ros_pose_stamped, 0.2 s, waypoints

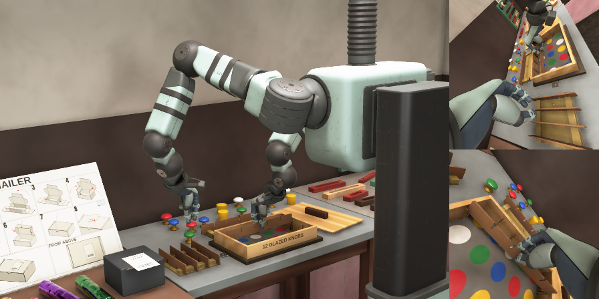R 437 1 833, 5 -4 -100, 100 -4 6, 0, tips 12 36 105, 22 45 105, 5 45 105, -8 36 47. L 419 257 915, -1 -1 -100, -62 79 0, 13, tips 13 -26 104, 20 -52 105, 5 -52 105, -8 -34 55. Base. Camera -892 1041 1451, 80 -55 -22, -57 -82 -3
right_pose: {position: {x: 0.4373, y: 0.0014, z: 0.8328}, orientation: {x: 0.721, y: 0.693, z: 0.007, w: 0.033}}
right_gripper: {position: 0.0000}
right_thumb: {thumb_x: 0.0121, thumb_y: 0.0357, thumb_z: 0.1046}
right_index: {index_x: 0.0221, index_y: 0.0445, index_z: 0.1048}
right_middle: {middle_x: 0.0048, middle_y: 0.0451, middle_z: 0.1051}
right_ring: {ring_x: -0.0083, ring_y: 0.0361, ring_z: 0.0466}
left_pose: {position: {x: 0.4186, y: 0.2574, z: 0.9152}, orientation: {x: 0.327, y: -0.945, z: 0.003, w: 0.004}}
left_gripper: {position: 0.0132}
left_thumb: {thumb_x: 0.0128, thumb_y: -0.0264, thumb_z: 0.1044}
left_index: {index_x: 0.0198, index_y: -0.0523, index_z: 0.1052}
left_middle: {middle_x: 0.0052, middle_y: -0.0522, middle_z: 0.1053}
left_ring: {ring_x: -0.0082, ring_y: -0.0339, ring_z: 0.0555}
base: {forward: 0.0000, left: 0.0000, turn_left: 0.000}

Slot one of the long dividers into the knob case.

right_pose: {position: {x: 0.4371, y: 0.0015, z: 0.8329}, orientation: {x: 0.721, y: 0.693, z: 0.007, w: 0.032}}
right_thumb: {thumb_x: 0.0179, thumb_y: 0.0718, thumb_z: 0.0825}
right_index: {index_x: 0.0157, index_y: 0.0293, index_z: 0.0971}
right_middle: {middle_x: 0.0038, middle_y: 0.0252, middle_z: 0.0921}
right_ring: {ring_x: -0.0084, ring_y: 0.0361, ring_z: 0.0466}
left_pose: {position: {x: 0.4184, y: 0.2574, z: 0.9152}, orientation: {x: 0.328, y: -0.945, z: 0.002, w: 0.004}}
left_gripper: {position: 0.0129}
left_thumb: {thumb_x: 0.0126, thumb_y: -0.0263, thumb_z: 0.1047}
left_index: {index_x: 0.0198, index_y: -0.0523, index_z: 0.1056}
left_middle: {middle_x: 0.0052, middle_y: -0.0526, middle_z: 0.1055}
left_ring: {ring_x: -0.0083, ring_y: -0.0338, ring_z: 0.0556}
base: {forward: -0.0001, left: -0.0001, turn_left: 0.000}
